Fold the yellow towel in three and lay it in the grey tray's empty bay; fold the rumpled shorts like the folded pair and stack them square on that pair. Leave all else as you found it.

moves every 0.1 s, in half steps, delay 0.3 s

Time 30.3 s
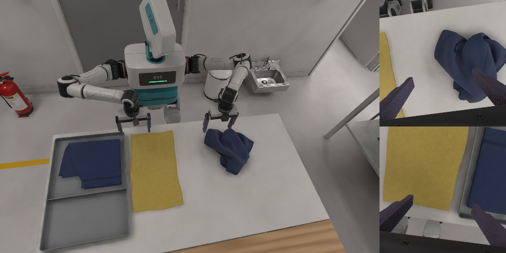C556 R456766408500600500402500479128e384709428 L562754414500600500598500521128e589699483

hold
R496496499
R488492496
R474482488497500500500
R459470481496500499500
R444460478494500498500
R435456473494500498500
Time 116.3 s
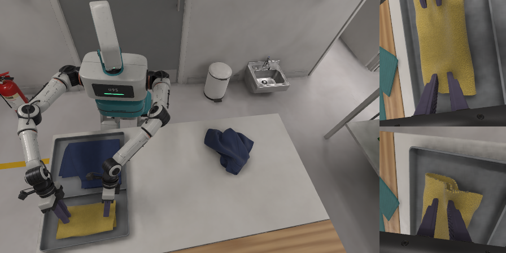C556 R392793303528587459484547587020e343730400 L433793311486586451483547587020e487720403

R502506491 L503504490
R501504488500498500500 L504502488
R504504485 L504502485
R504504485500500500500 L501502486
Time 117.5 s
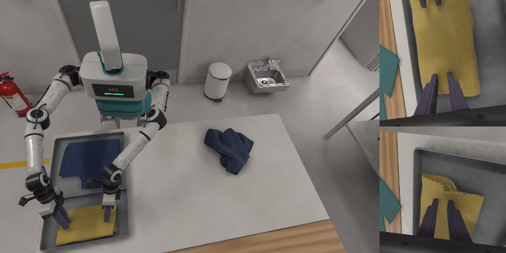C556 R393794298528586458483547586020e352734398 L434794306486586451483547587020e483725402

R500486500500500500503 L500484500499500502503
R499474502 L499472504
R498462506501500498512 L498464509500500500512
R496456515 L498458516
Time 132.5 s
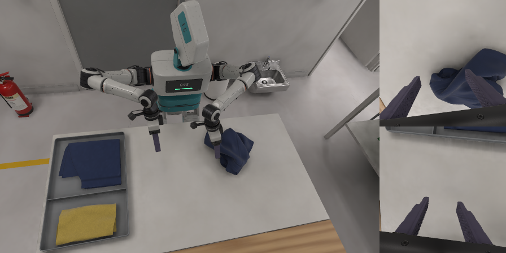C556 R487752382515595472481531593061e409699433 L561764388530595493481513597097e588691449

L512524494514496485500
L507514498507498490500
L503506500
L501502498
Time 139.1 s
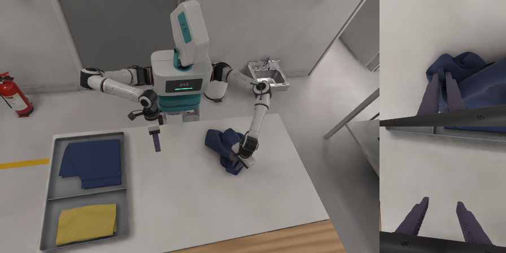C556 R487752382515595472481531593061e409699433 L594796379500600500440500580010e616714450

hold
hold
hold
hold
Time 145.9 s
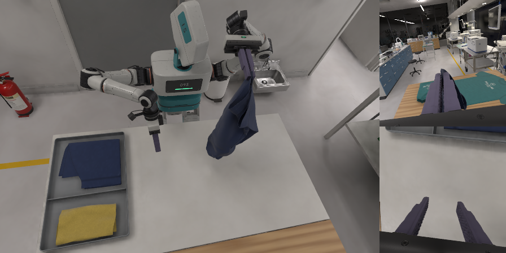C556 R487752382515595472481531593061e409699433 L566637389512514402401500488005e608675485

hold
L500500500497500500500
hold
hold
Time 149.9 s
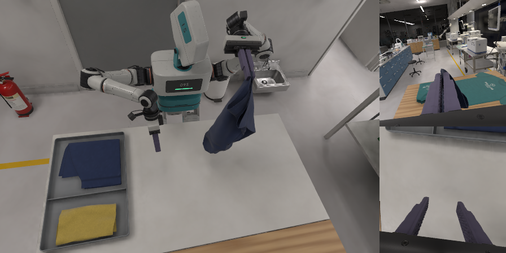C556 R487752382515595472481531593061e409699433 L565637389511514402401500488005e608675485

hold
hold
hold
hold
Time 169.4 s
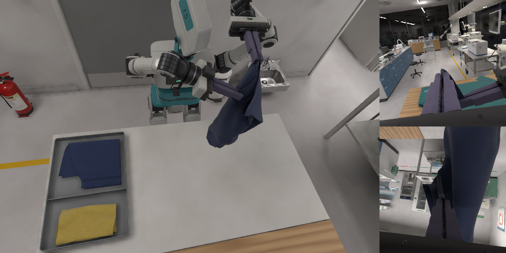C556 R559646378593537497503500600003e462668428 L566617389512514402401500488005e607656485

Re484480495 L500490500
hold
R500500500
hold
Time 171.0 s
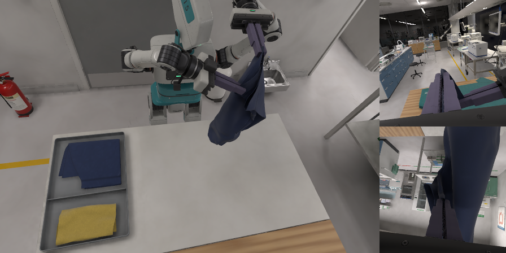C556 R559641378593537497503500600003e459662427 L566612389512514402401500488005e608650485

hold
hold
hold
hold
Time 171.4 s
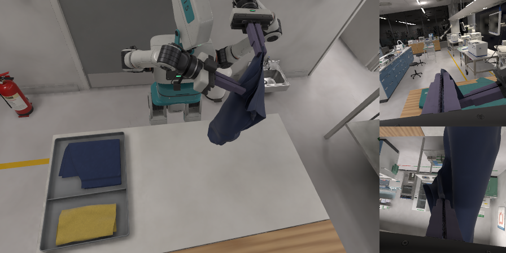C556 R559641378593537497503500600003e459662427 L566612389512514402401500488005e608650485

R492500501499500502500 L499506502
R481502505499502504500 L495514504
R464506511501502506500 L492528507500502500500
R450510512501502508500 L488540509
R438512516500504510500 L484550511500504500500
R430512519500504510500 L482558511
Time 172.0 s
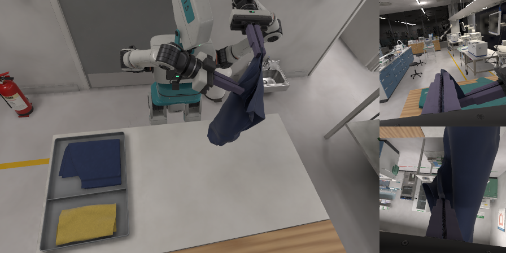C556 R557641379592539496504500600003e454661427 L565614390512514402401500488005e610651485

R426512521502504511500 L483560512501504498500
R429512521500504513500 L483560512
R437512517500504513500 L486554512502504501500e517510508
R443510515503504510500 L488546509
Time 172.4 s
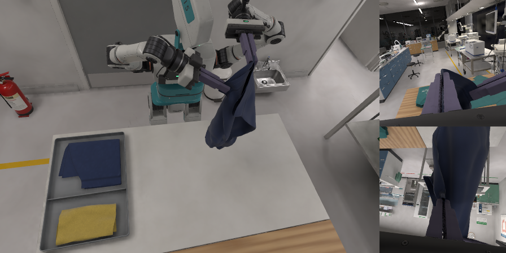C556 R543644382589545494507500600003e440659430 L561626392509513401400500490005e615655486

R459506511501502506500 L492532507
R472504504 L499520502
R486500499500500503500 L504508501501498498500
L510502500
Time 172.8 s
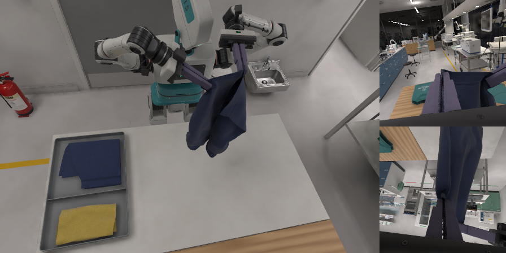C556 R530646386585552491510500600003e431659433 L558637394506514401400500494005e618657486

R495496496
hold
R492498497500502497500
hold
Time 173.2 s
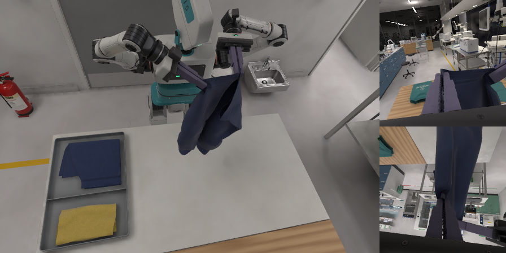C556 R528647387584554492509500600003e431659433 L557639394505514401400500495005e619657486

L500498500500500500500
hold
hold
hold
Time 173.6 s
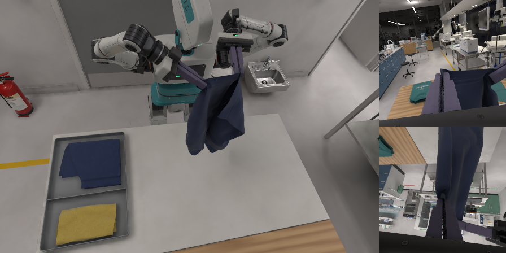C556 R528647387584554492510500600003e430659433 L556639394505514401400500495005e619657486

L500498500500500500500
hold
hold
hold
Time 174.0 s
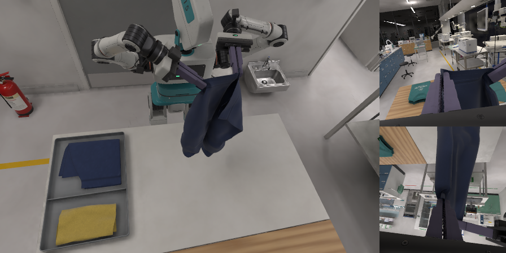C556 R528647387584554492510500600003e430659433 L556639394503514401400500496005e619657486

L504498501
L504500501500498500525
hold
hold
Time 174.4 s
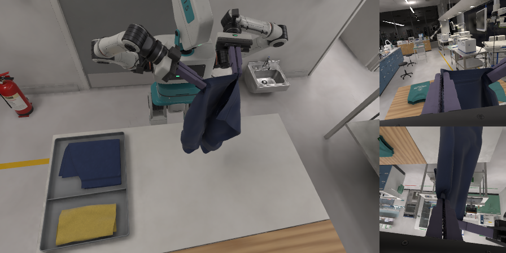C556 R527647387584554491510500600003e430659433 L555639395503514401400500497005e619657486

hold
hold
hold
L506498509500496500520
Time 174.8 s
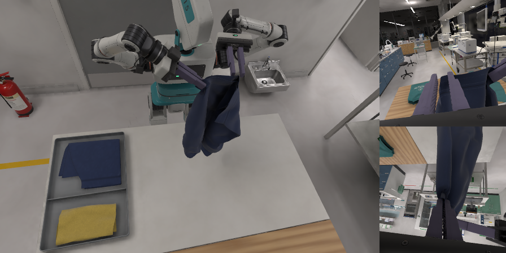C556 R527647387584554491510500599003e430659433 L556639395503514401400500496030e619657486

L516494522500494500500
L520492543500496500510e512506514
L519494567e521512519
L516496562e518510519
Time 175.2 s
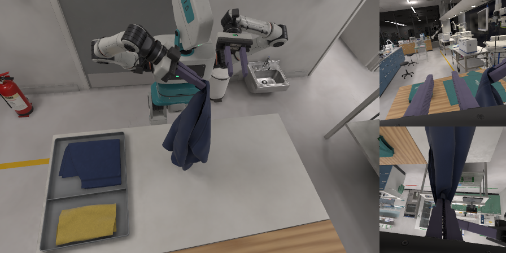C556 R527647386584553491510500599003e430659433 L557639396505514401400500494050e619657487

L507498533
hold
hold
hold
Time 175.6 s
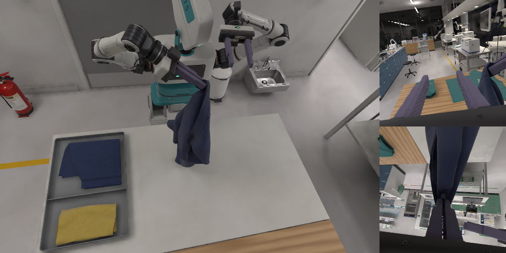C556 R527647387584553491510500599003e430659433 L560637408506513401400500494060e623659491

hold
hold
hold
hold
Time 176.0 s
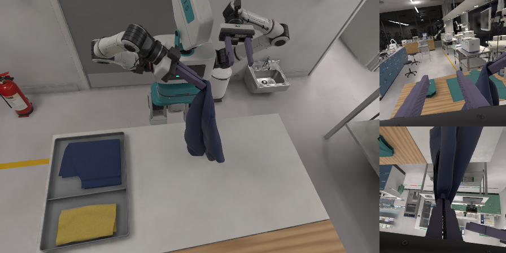C556 R527647386584553491510500599003e430659433 L560638408506514401400500493060e623659491

hold
hold
R498496499496500502500 L509504504500502500500
R498496499492498504500 L521512509500506500500
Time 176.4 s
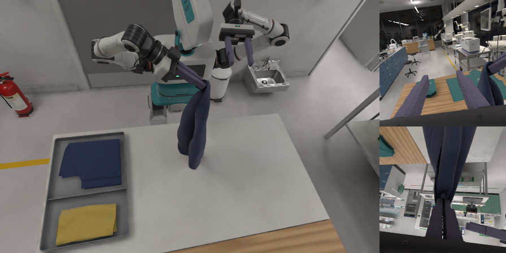C556 R527647386584553491510500599003e430659433 L560638408507514401400500493060e623659491

R497496498487496507500 L539524518501510498500
R496498495482494511500 L555534524501516498500
R492496494476492515500 L567546528502520501500
R492496494474490518500 L571554529503522500500
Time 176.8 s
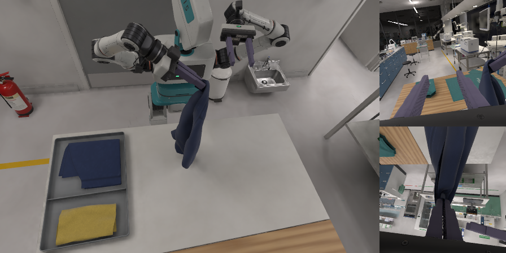C556 R527647386583555490509505599003e432658434 L563640409504514401400500496060e628664493

R490494493472490517500 L566558525503522500500
R488496493472492517500 L559562522503522500500
R486496495472492517500 L550564520503524500500
R488496496471492518500 L542566517503524500500
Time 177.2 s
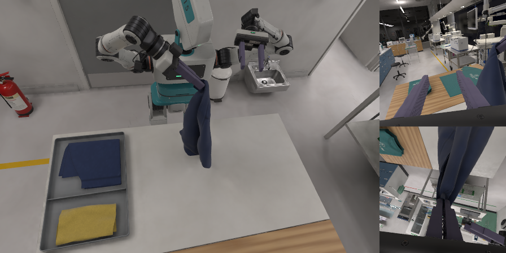C556 R525646385577562485501523597003e436656435 L578650415489515402401501511060e643687504

R489496494471490518500 L532568511503522500500
R489496494472492517500 L518572509503522500500
R488498493473498515500 L506572505503524500500
R488498493475504513500 L498574503501526498500e487550543
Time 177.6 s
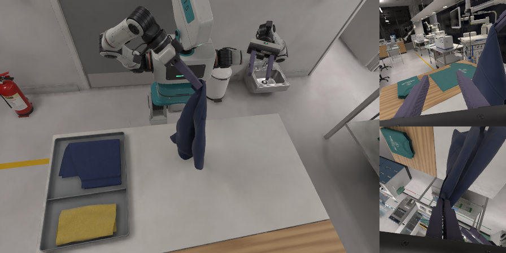C556 R523645383571567477492540591003e438654437 L587662419474516405404500527060e647704516

R486496495475510513500 L494578501500526500500e487548540
R485496493477514513500 L492580497497526500500e486542532
R485496496477514513500 L492584491497526500500
R485496496477514513500 L488586489500526500500
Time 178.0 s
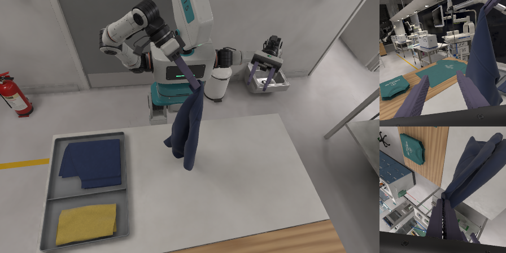C556 R520645382562569462484558580003e436651442 L589680420455517412411500546060e645720530

R486496499476516512500 L484590485500528500500
R484496501477516510500 L481592483498528499500
R486496499480514510500e489494517 L476586482498524499500
R488496499483512509500e495498504 L476574482498520499500
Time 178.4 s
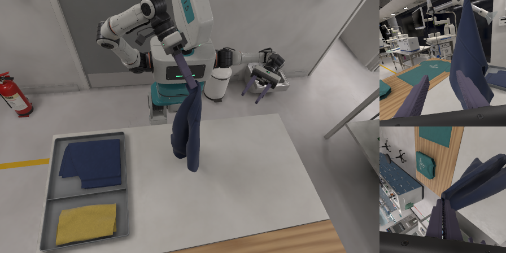C556 R517645381549567445486569571003e434648448 L587699418438515423422499562060e643725534

R492498501488508506500e497500498 L483554487498514499500e506496479
R494498501492504504500 L489534492498508499500
R496498502496502502500 L494516498
hold
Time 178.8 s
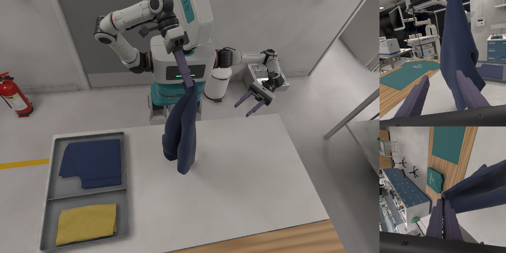C556 R514644381539561431487578562003e432647450 L582716414426514434434500575060e644724530

hold
hold
hold
hold
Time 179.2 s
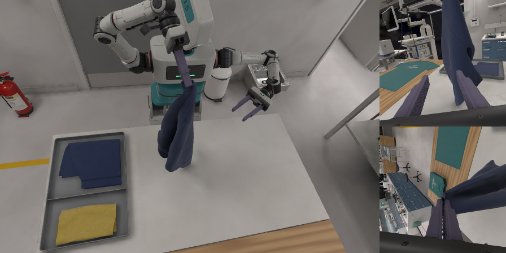C556 R514644381537560429487579560003e432647450 L581719413425514436435501576060e644724529

hold
hold
hold
R500498500
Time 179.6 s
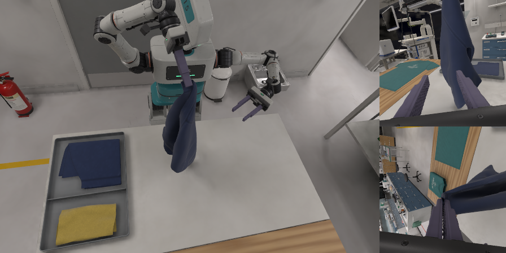C556 R514644381537560429487579560003e432647450 L581719413425514436435501576060e644724529

hold
hold
hold
hold
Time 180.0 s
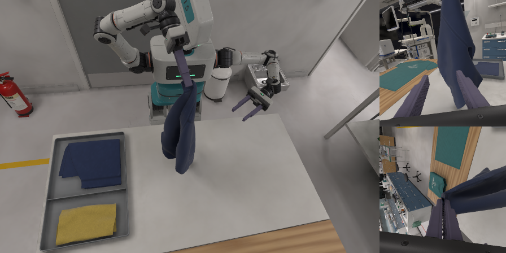C556 R514644381537560429487579560003e432647450 L581719413425514436435501576060e644724529

hold
hold
hold
hold
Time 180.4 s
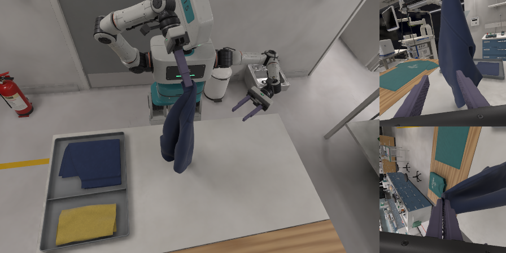C556 R514644381537560429487579560003e432647450 L581719413425514436435501576060e644724529

hold
hold
hold
hold
